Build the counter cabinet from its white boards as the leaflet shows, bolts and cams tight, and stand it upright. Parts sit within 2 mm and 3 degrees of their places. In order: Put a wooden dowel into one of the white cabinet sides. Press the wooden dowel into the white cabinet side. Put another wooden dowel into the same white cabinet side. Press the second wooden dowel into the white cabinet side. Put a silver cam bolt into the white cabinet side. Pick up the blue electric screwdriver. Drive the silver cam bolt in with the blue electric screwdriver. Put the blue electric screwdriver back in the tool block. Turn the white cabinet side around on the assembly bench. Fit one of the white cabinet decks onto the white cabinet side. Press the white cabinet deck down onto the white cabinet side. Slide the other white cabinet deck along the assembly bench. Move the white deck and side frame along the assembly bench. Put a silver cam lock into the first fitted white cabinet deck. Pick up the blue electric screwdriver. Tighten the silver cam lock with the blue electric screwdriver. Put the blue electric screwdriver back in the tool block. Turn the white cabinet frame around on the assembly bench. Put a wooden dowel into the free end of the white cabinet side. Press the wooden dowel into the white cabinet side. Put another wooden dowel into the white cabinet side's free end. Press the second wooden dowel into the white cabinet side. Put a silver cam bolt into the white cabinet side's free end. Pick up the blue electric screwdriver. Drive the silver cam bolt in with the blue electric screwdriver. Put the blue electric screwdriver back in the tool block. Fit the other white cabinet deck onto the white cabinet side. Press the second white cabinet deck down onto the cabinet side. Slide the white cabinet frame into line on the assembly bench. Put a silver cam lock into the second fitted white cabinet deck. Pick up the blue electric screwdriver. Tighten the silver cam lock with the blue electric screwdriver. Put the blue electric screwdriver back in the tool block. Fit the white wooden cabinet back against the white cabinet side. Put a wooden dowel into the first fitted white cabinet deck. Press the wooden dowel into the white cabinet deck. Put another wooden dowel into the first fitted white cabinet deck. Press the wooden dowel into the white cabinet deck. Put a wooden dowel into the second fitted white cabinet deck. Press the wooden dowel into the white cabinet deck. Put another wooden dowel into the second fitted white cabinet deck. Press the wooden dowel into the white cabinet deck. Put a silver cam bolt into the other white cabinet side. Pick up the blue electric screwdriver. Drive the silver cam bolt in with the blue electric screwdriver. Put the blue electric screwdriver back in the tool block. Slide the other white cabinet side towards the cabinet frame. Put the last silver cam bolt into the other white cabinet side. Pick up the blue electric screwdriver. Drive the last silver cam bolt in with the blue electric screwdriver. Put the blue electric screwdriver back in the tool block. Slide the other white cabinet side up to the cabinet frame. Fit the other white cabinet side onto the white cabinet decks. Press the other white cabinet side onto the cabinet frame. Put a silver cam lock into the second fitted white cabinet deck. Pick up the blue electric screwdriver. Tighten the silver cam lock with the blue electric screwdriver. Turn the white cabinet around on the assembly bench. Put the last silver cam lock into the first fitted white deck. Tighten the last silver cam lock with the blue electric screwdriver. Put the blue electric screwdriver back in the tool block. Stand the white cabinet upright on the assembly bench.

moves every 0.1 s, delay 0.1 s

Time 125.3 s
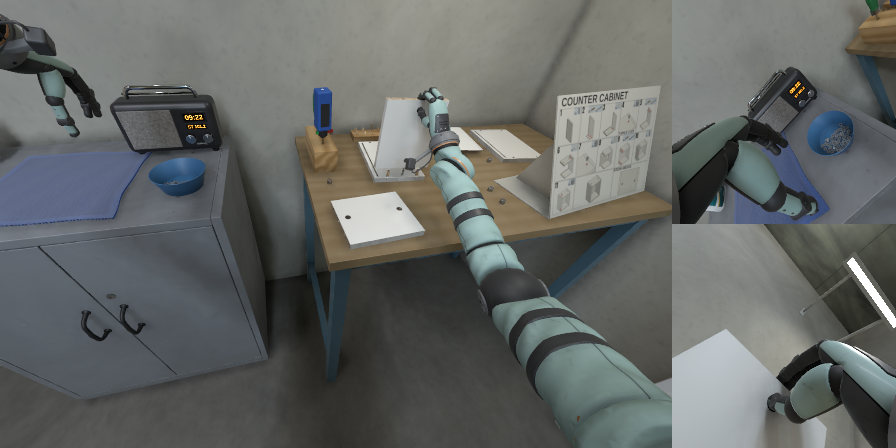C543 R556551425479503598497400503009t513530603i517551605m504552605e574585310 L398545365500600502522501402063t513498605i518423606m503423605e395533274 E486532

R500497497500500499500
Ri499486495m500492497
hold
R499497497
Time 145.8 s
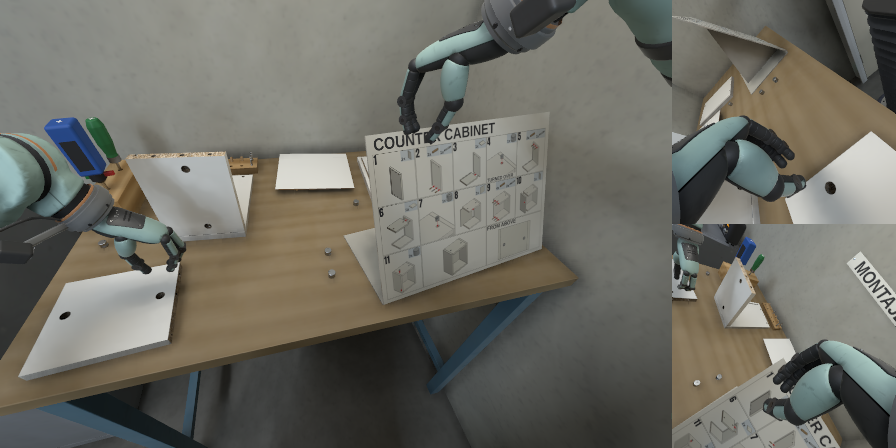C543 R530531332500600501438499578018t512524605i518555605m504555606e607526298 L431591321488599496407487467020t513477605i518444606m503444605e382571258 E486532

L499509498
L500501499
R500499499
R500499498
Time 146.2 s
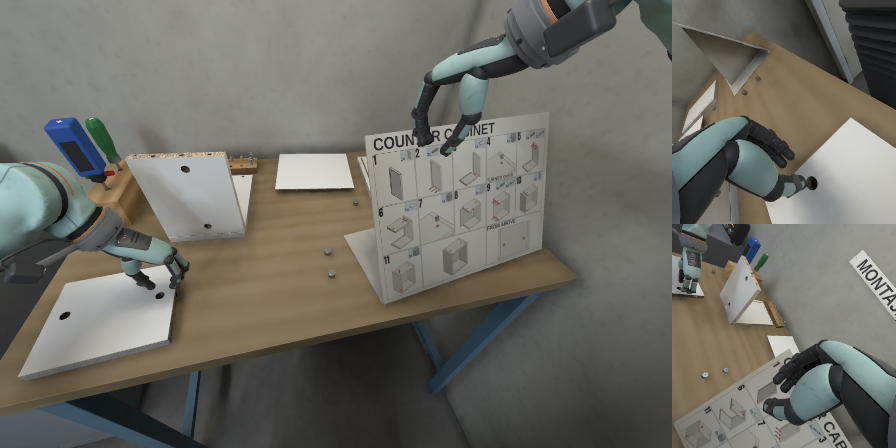C543 R532532330500600501438499578018t512524605i518555605m504555606e609527297 L430596320487599496405486471020t513477605i518444606m503444605e382573257 E486532

hold
hold
R501497498 L500497498
L500496498500501500500
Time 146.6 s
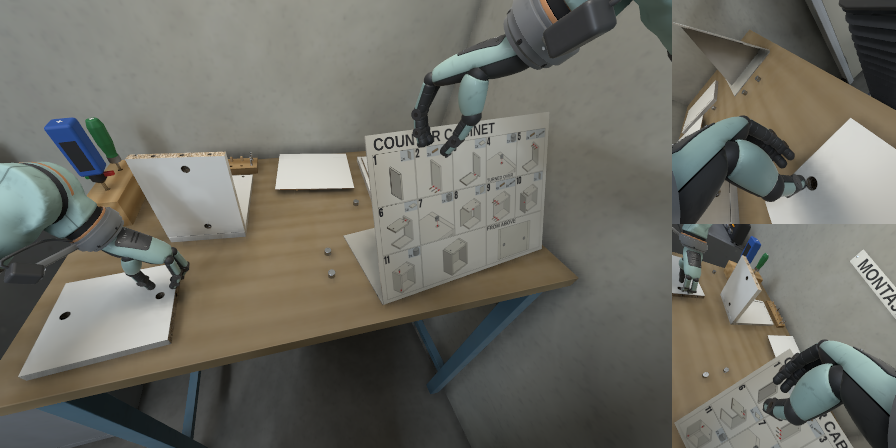C543 R532532330500600500438500578018t512524605i518555605m504555606e609526297 L430596320487599496405486470020t513477605i518444606m503444605e382572257 E486532

R500498498
hold
hold
L501507500
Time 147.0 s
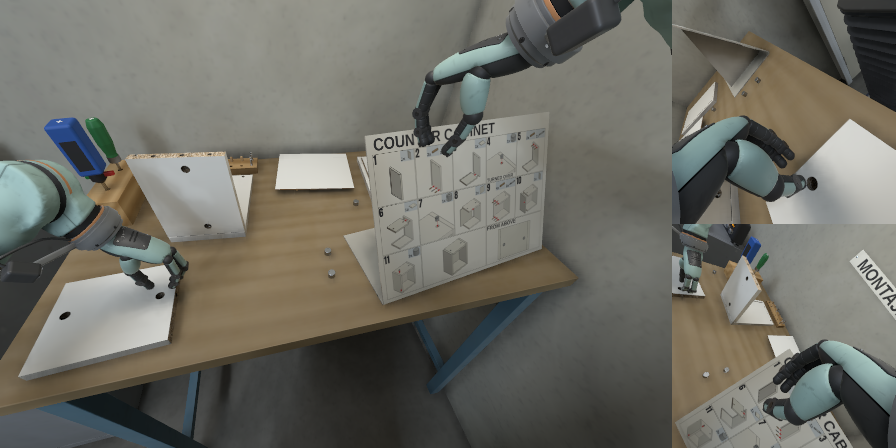C543 R532532330500600500438500578018t512524605i518555605m504555606e609526297 L430595320487599496405486471020t513477605i518444606m503444605e382572257 E486532

L502515501
L501515501
L500512500
L501511499
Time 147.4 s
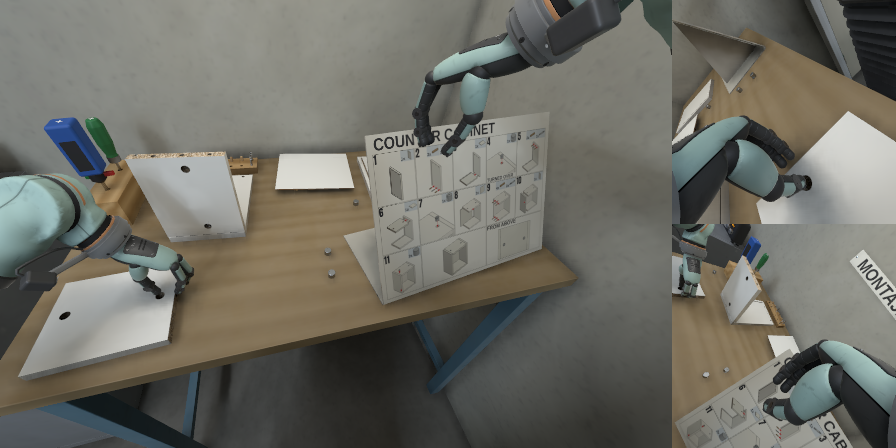C543 R532532330500600500438500578018t512524605i518555605m504555606e609526297 L431602321487599496405486471020t513477605i518444606m503444605e383576256 E486532

L500510498
L500505498
hold
hold
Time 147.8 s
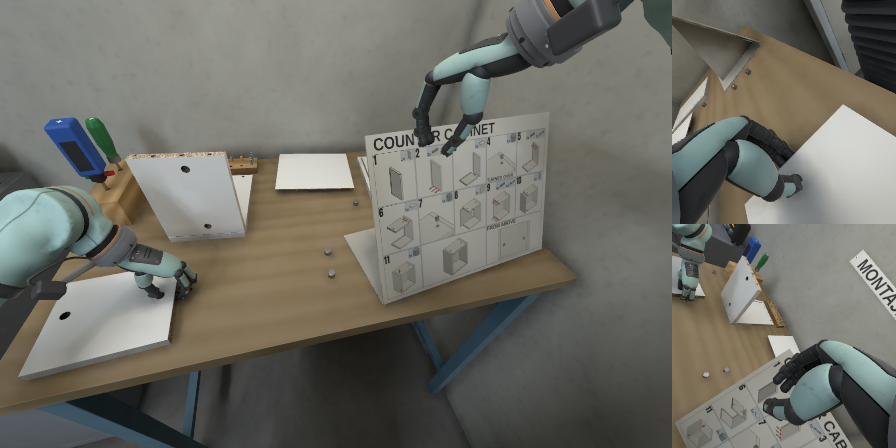C543 R532532330500600500438500578018t512524605i518555605m504555606e609526297 L431605321487599496405486471020t513477605i517445606m503444605e384578256 E486532

Lt500494500i500506500m500506500
L500499499
Li500507500
Lt500498499i500502499m500501499
Lt501486495i500509496m500504497
Lt503474489i499516493m500508496
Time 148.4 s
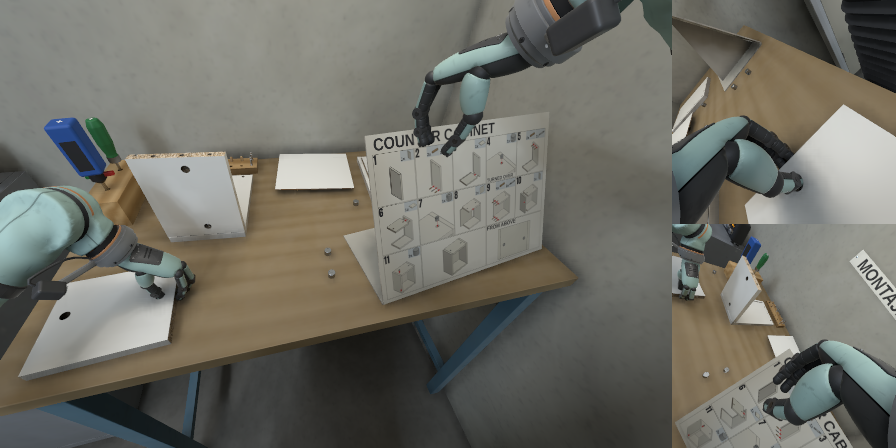C543 R532532330500600500438500578018t512524605i518555605m504555606e609526297 L431605321487599496405486471013t513475605i518449606m503449606e384578256 E486532

Lt504466483i499521490m501511495
Lt504468484
hold
hold
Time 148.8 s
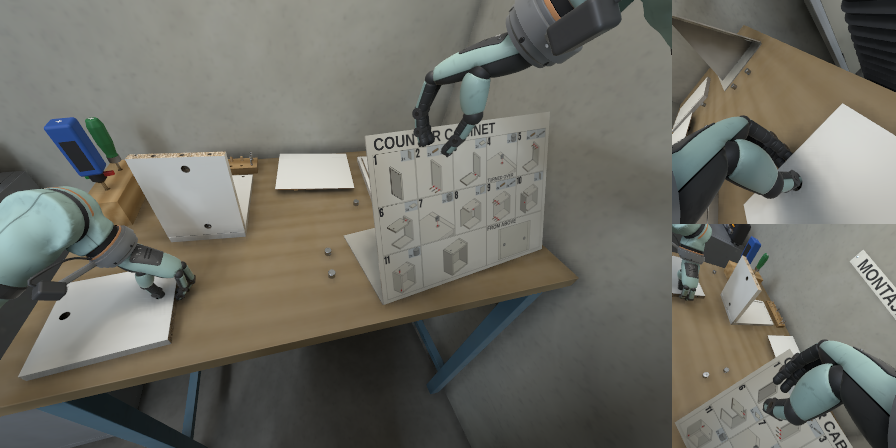C543 R532532330500600500438500578018t512524605i518555605m504555606e609526297 L431605321487599496405487471010t513472604i517450605m504450605e384578255 E486532

hold
Lt502472486i500517492m499510496
hold
Lt502471486
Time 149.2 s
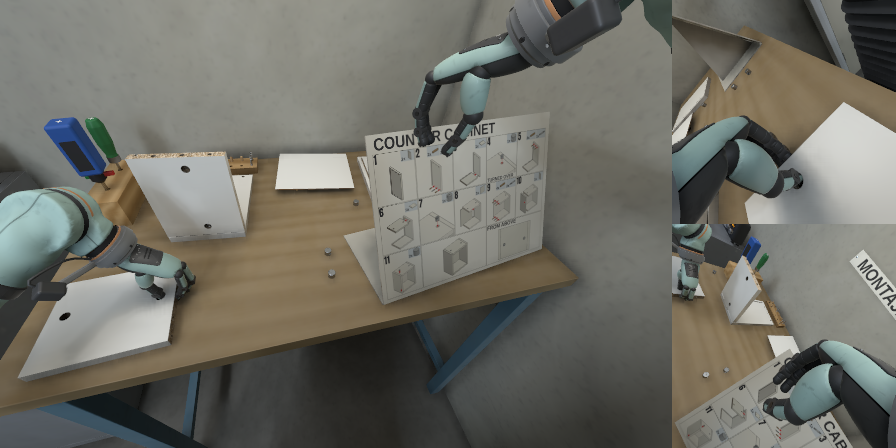C543 R532532330500600500438500578018t512524605i518555605m504555606e609526297 L431605321487599496405487471008t514472604i515452604m504449605e384578255 E486532

L503498500t502469484i502518492m501511495
L509498501
L516498502
L522498502t500469484m500510495
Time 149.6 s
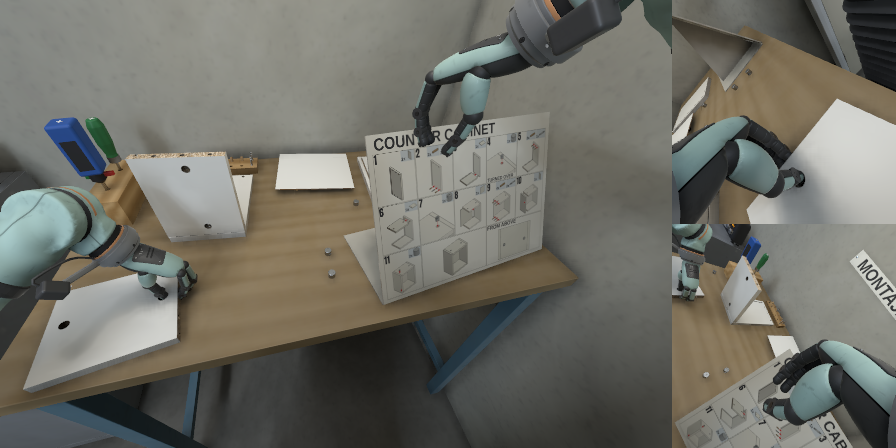C543 R532532330500600500438500578018t512524605i518555605m504555606e609526297 L434605321487599496405487471009t515472604i520452605m504450605e385579258 E486532

L525498503500501501500i496515493
L526498503t501473488i496510495m499508496e515505516
L525498503t503476490i497510496m500508497
L525498503500501500500t505473488i501512495m500509496
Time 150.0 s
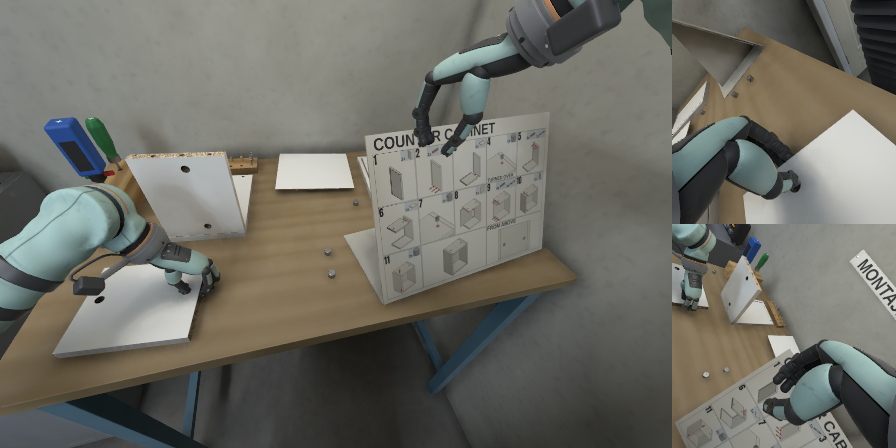C543 R532532330500600500438500578018t512524605i518555605m504555606e609526297 L444605323487599496405486472009t511472604i516453604m503449605e390580263 E486532

L526498503m500510496
L526498503t503472487i499513494
L525498503
L525498503500501500500t503471486i499513494
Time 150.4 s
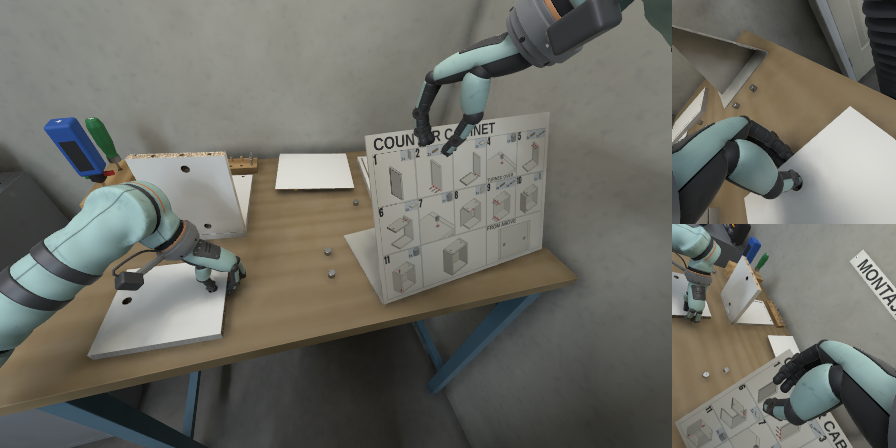C543 R532532330500600500438500578018t512524605i518555605m504555606e609526297 L455605325487599496405486473009t512472604i517453604m503449605e396580269 E486532

L525498503t504469485i500515493m501511495
L525498503t504468483i501516492
L525498503501501501500t503470486i501514494m501510496
L525498503t504469485i503516493e520502513
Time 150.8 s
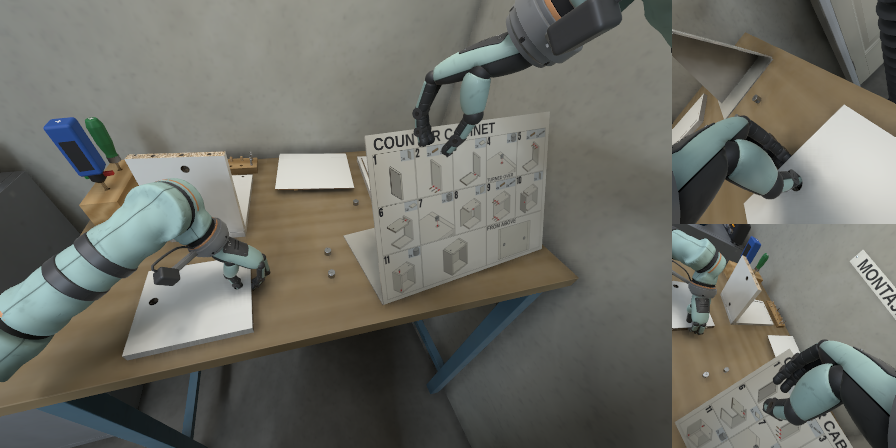C543 R532532330500600500438500578018t512524605i518555605m504555606e609526297 L466605327487599496404487474008t513472604i514453604m503450605e403580275 E486532

L525498503t503468483i503517492
L525498503500501500500i499516493m501510495
L525498503i499515493
L525498503
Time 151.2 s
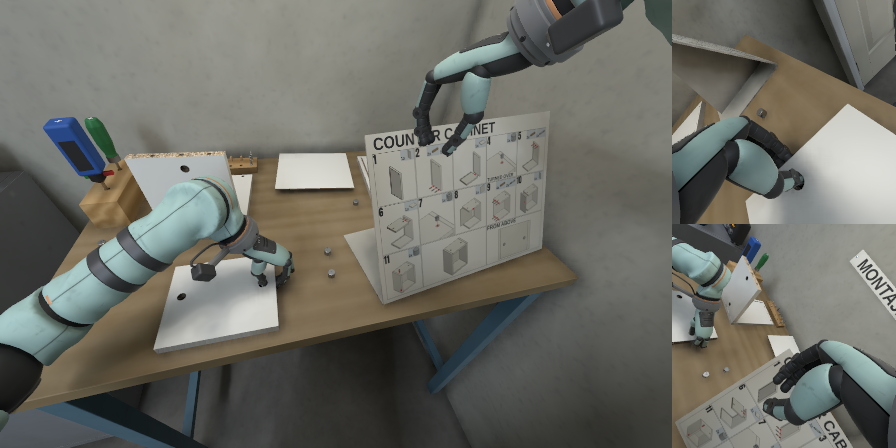C543 R532532330500600500438500578018t512524605i518555605m504555606e609526296 L478605328487599496404487476009t514473604i515453604m503450605e411580280 E486532

L522498503t500470486i500514494m500509496
L517498502t498468484i494511495m500510495
L511498500500501500500t499470486i494508497m500511495
Lt503468484i498512495m501512495
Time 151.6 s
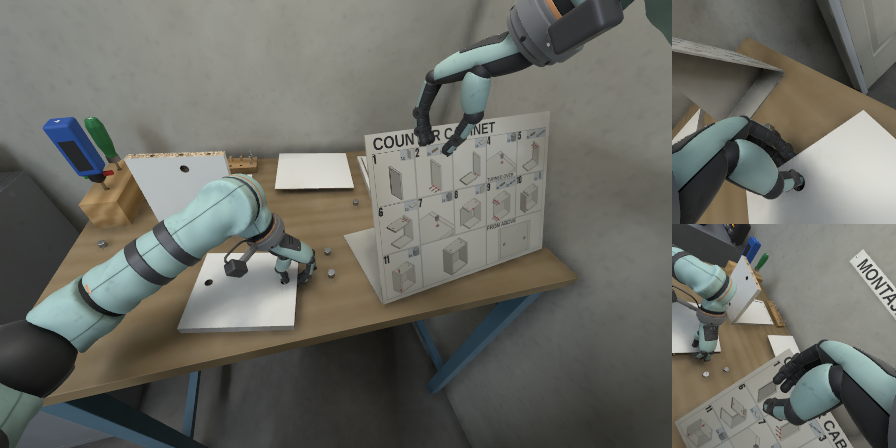C543 R532532330500600500438500578018t512524605i518555605m504555606e608526296 L486605330487599496404487476010t512473604i518454604m503448605e417579283 E486532

L500498499t503474489i500509497m501509496
Lt502476490i500508497
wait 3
L498499499
hold
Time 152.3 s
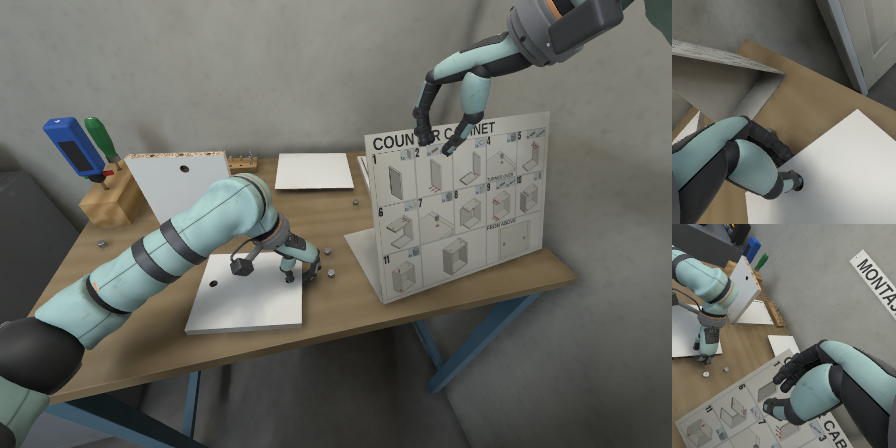C543 R532532330500600500438500578018t512524605i518555605m504555606e608526296 L487605330487599496404487477010t512473604i517453604m504448605e417579283 E486532

hold
hold
L499499499500495501500
L499499500500491501500t502475489
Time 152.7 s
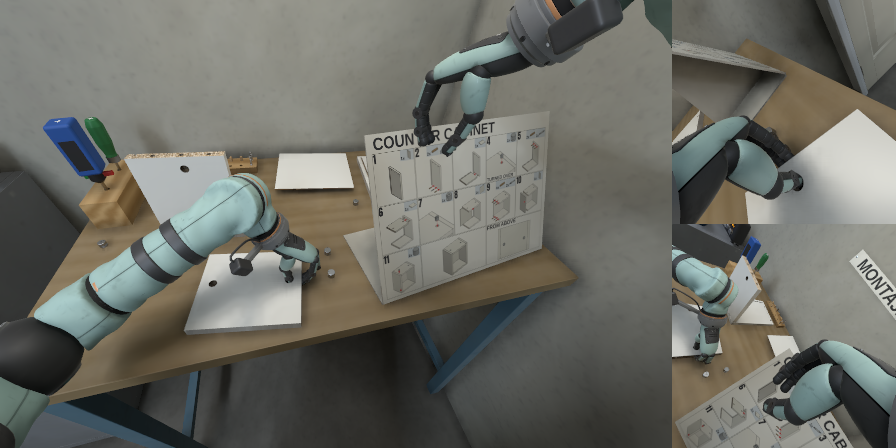C543 R532532330500600500438500578018t512524605i518555605m504555606e608526297 L487605330487599496404486474010t512473604i517453604m504448605e417579283 E486532

L499499500500490500500
L498499500500491500500t504474488m500511495
L499499500500494501500t505471487i499510496m500512495
L499499499t506468484i499512495m500514494
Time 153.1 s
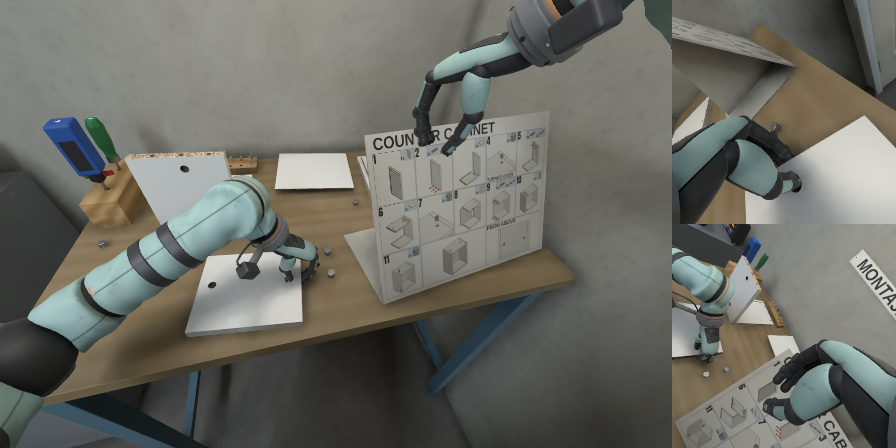C543 R532532330500600500438500578018t512524605i518555605m504555606e608526297 L487605331487599494408486462010t511473604i517453604m504447605e416579282 E486532

Lt506467482i499513494
Lt506467483
Lt505474489i500510496m501510496
Lt501491498i501504499m501503499
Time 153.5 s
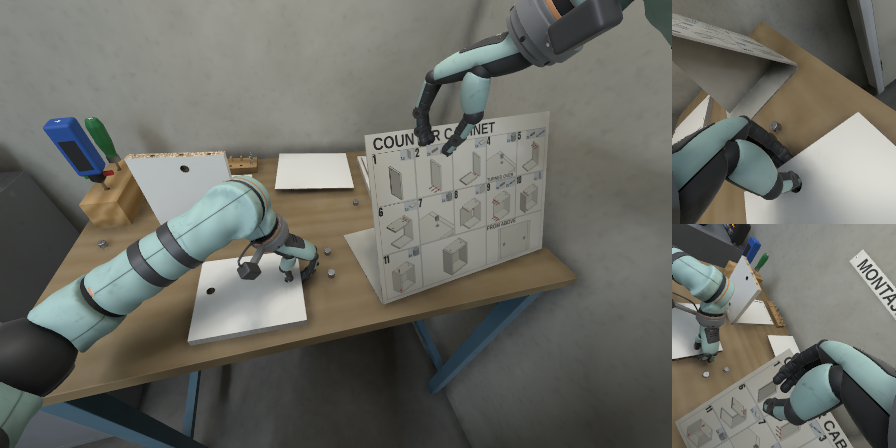C543 R532532330500600500438500578018t512524605i518555605m504555606e609526297 L487605331488599494408486462010t511473604i516453604m503449605e416579282 E486532

Lt500501500i501500500m500499500
Lt499501500i500498500m500498500
Lt499501499i500497500m500497500
Lt500501499i500497500m500497500
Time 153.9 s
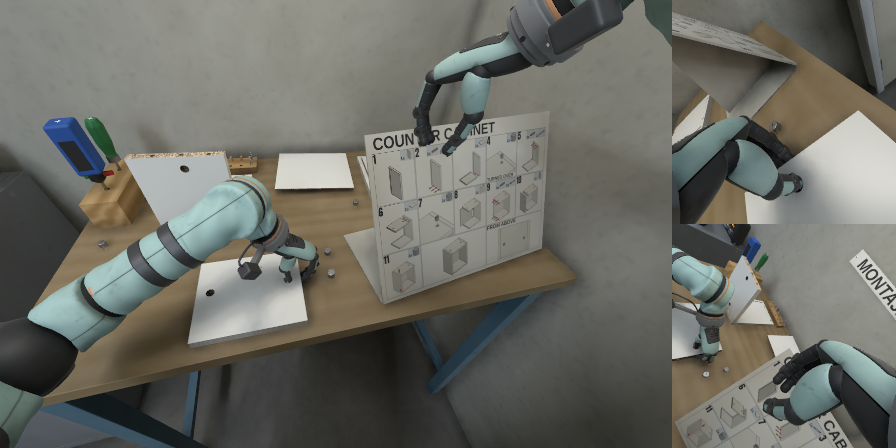C543 R532532330500600500438500578018t512524605i518555605m504555606e608526297 L487605331487599494409486462014t511476605i517452604m503447605e416579282 E486532

Lt500503499i500496500m500495500
Li500496500
Lt500502500i500498500m500496500
hold
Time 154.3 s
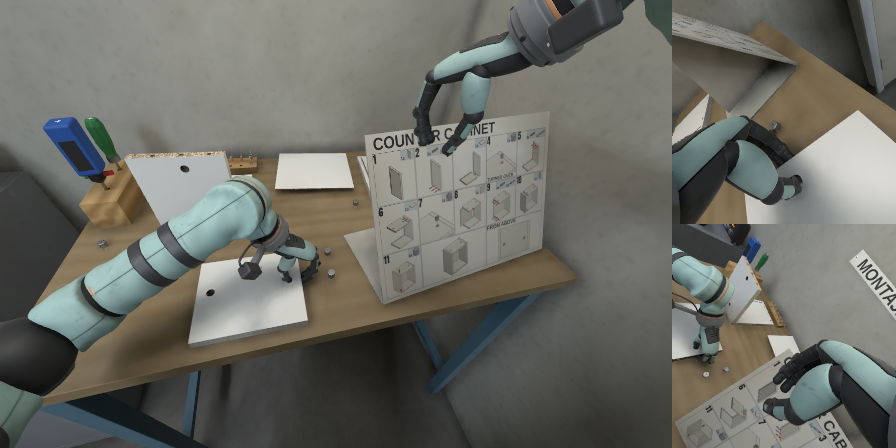C543 R532532330500600500438500578018t512524605i518555605m504555606e608526297 L487605331487599494409486462020t511478604i517448604m503442605e416579282 E486532

Lm500497501
L499497498
L499495498m499498501
L499489498m500501500e501498501
L499482498m500504500
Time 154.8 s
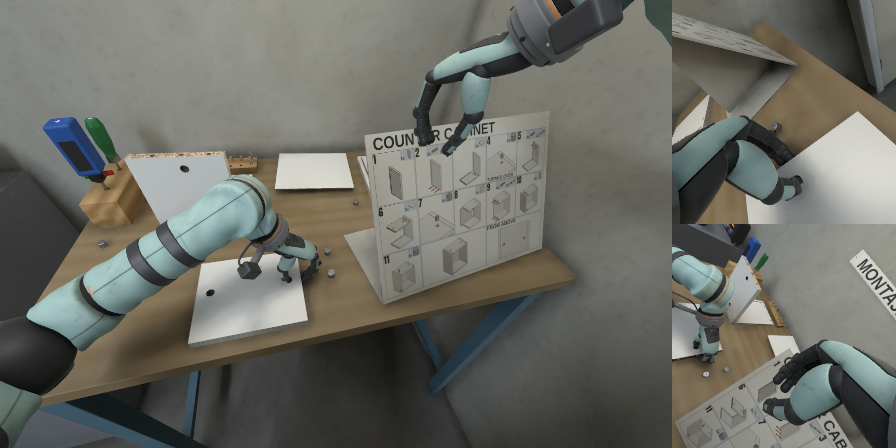C543 R532532330500600500438500578018t512524605i518555605m504555606e608526296 L486604331487599494409486462022t511478604i517448604m503440606e416578283 E486532

L500476498i501498501
L500475498t501499501
L499484499i501497501
L499493499t501499500
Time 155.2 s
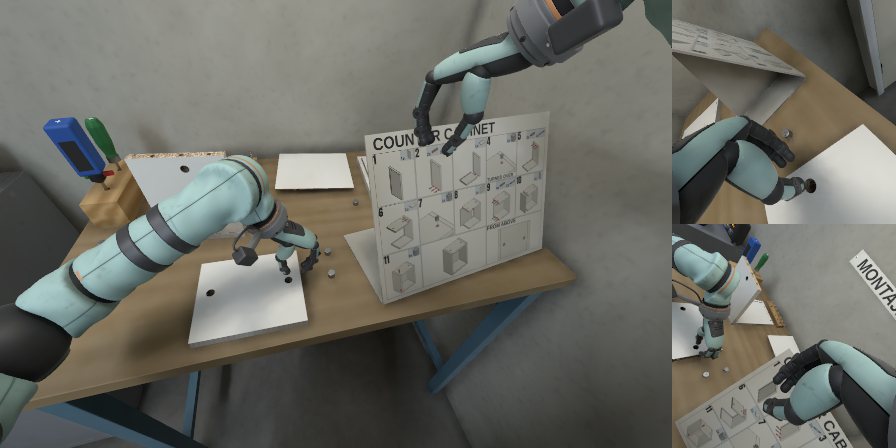C543 R532532330500600500438500578018t512524605i518555605m504555606e608526297 L487595330487599494409486462021t512478604i517446605m503444606e416573285 E486532

hold
hold
L496485500501495499500t501502500i500497500m500498500
L492470502502490498500t501508500i500492500m500492500
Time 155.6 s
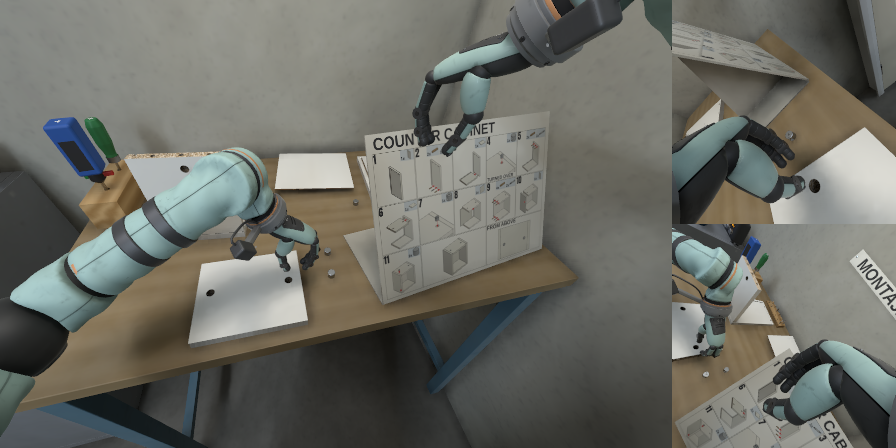C543 R532532330500600500438500578018t512524605i518555605m504555606e608526296 L486593330487599494409486461020t512477604i518445605m503444606e415571285 E486532

L485457506503486498500t500510500i500490500m500490500
L478449510504482498500t500508500e487469501
L472448513504480498500e486468499
L468450515504479498500e485468497
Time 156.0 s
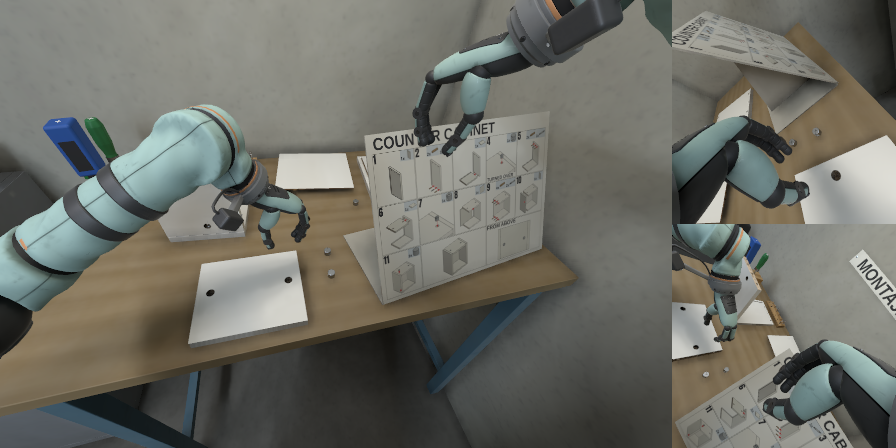C543 R532532330500600500438500578018t512524605i518555605m504555606e609526297 L479575335491600497420491440039t513486604i518435605m503435606e409558285 E486532

L465453517504478498500e486469495
L462455518504477498500e488471494
L459458519505476498500
L458463520505475497500
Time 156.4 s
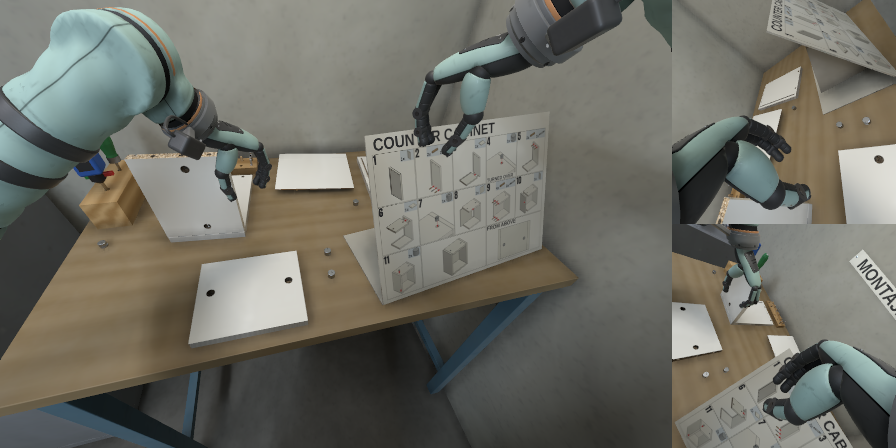C543 R532532330500600500438500578018t512524605i518555605m504555606e609526296 L464555343495600500445497416040t513487604i518434605m503434606e403545282 E486532

L456470522506473497500
L455478522506472498500
L457489521506471498500
L461501519506472498500
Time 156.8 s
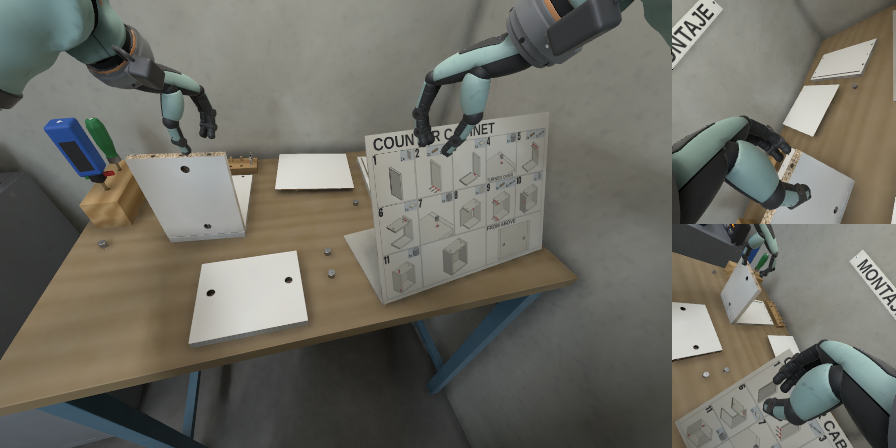C543 R532532330500600500438500578018t512524605i518555605m504555606e609526297 L445543353498600506483506402040t513487604i518434605m503434606e399538279 E486532

L473514513505477498500
L485520507503484499500
L493515502502491500500
hold
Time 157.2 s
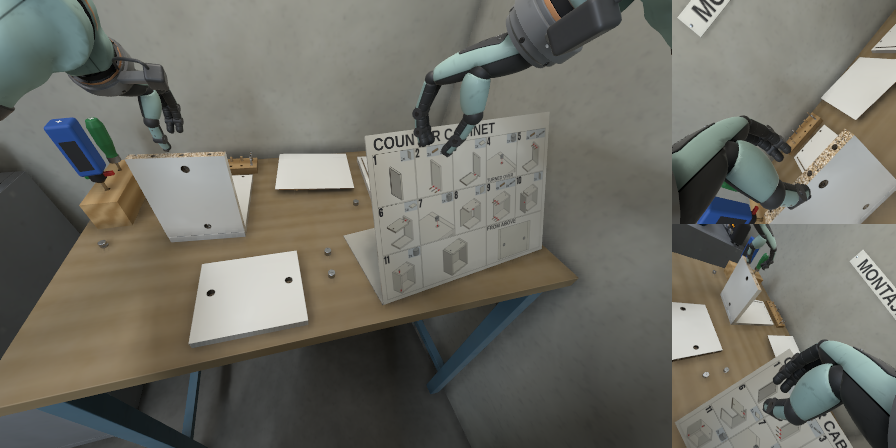C543 R532532330500600500438500578018t512524605i518555605m504555606e609526296 L434549359499599512514512402040t513487604i518434605m503434606e397541278 E486532

hold
hold
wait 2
L501499499
hold
